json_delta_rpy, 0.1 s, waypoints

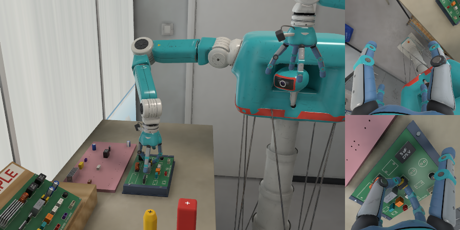R 228 -514 904, 0 -3 -100, -8 100 -3, 14, tips 0 -14 124, 92 0 112, 0 14 124, -93 0 112. L 349 -56 1304, 0 0 -100, 0 -100 0, 126, tips 0 73 123, 73 0 123, 0 -73 123, -73 0 123. Base. Camera 1305 -225 1512, -92 -17 -35, -19 98 2

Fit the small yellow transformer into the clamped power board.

{"right": {"position": {"x": 0.0, "y": -0.6, "z": -0.8}, "rotation": {"roll": -0.1, "pitch": 0.0, "yaw": 0.0}, "grip": 0.00, "thumb": {"thumb_x": 0.0, "thumb_y": 3.4, "thumb_z": -1.6}, "index": {"index_x": 1.0, "index_y": 0.0, "index_z": -0.5}, "middle": {"middle_x": 0.0, "middle_y": -6.0, "middle_z": -2.3}, "ring": {"ring_x": -0.8, "ring_y": 0.0, "ring_z": -0.4}}, "left": {"position": {"x": 0.4, "y": -0.1, "z": -0.2}}, "base": {"forward": 0.1, "left": 0.0, "turn_left": 0.0}}
